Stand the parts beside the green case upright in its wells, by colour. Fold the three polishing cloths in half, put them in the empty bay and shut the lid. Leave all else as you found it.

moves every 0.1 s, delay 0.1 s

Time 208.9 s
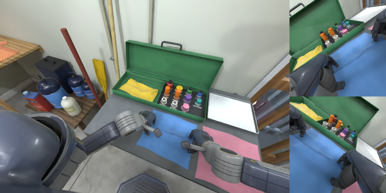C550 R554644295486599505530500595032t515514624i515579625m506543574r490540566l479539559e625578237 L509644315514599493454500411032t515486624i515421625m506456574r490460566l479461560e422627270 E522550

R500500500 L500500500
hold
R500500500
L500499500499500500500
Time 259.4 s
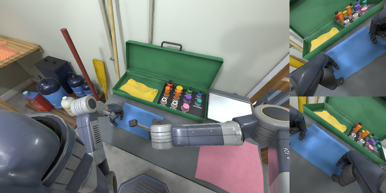C550 R509645306481598492530514594017t515525624i515570625m507543574r490540566l478539559e587578284 L466645324508598482454487412017t515475624i515430626m507457574r490460566l478461559e464636252 E522550

R496501489 L496501489
R496501488i500497500 L496501489i501505499
R495501488i500496500 L496501489i501507499
R495501489i500495500 L495500490
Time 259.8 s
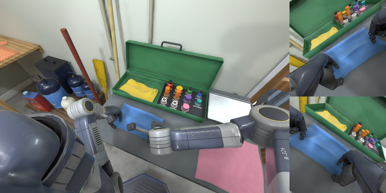C550 R507645302481598492530513594018t515525624i515573626m507543574r490540566l478539559e586579284 L464645320508598481454487412017t515475624i515430626m507457574r490460566l478461559e470635251 E522550

R496501489499499500500i500493499 L496499490i500505499
R496501489 L497499490i500501500
R497500489i501495499 L497500491i500499500
R497500490 L497500491
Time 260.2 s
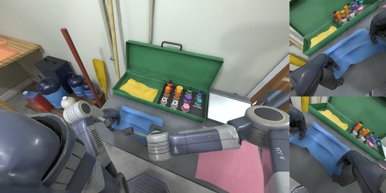C550 R506645298481598491529514595015t515525624i515567625m507543574r490540566l478539559e584581285 L463645316508598481454486412015t515475624i516433625m507457574r490460566l478461559e475634250 E522550

R496500491i500499500 L497499491
R496501491i500502500 L497499491
R496501491 L497500491
R497502490i500502500 L496500491
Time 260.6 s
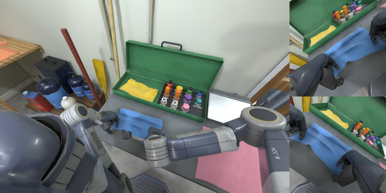C550 R504645295481598492530514595017t515525624i515570625m507543574r490540566l478539559e582582285 L461645313508598481454486412016t515475624i516432625m507457574r490460566l478461559e479633249 E522550

R496502489i500499500 L496500491
R496502488 L497501490
R496501487i500493500 L497501490
R496501488i500492499 L497500490
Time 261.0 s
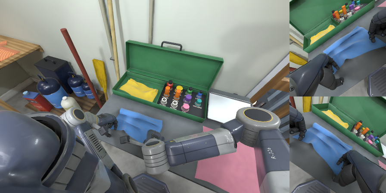C550 R503645291481598492529514595018t515525624i515572626m507543574r490540566l478539559e580584286 L460645309508598481454486412016t515475624i515431626m507457574r490460566l478461559e483631248 E522550

R496501489i500493499 L496500490i500501500
R496500490 L496500491
R496499491 L496499491
R497500491i500499500 L496499491i500502500
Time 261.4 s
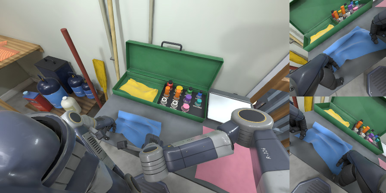C550 R501645287481598491529514595015t515525624i515566625m507543574r490540566l478539559e577585286 L458645305508598481454486412016t515475624i515431626m507457574r490460566l478461559e485630248 E522550

R497500491i500502500 L497500491
R497500493 L498500493
R499500496i500502500 L499500496
Li499500500
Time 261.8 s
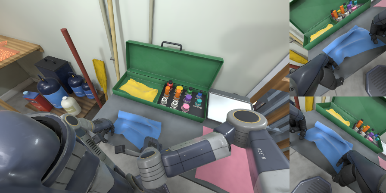C550 R500645285481598491529514595016t515525624i515568625m507543574r490540566l478539559e575587287 L457645303508598481454486412016t515475624i515432626m507457574r490460566l478461559e487629248 E522550

hold
hold
Le496501497
Ri500501501 Le490503492
Le486504488
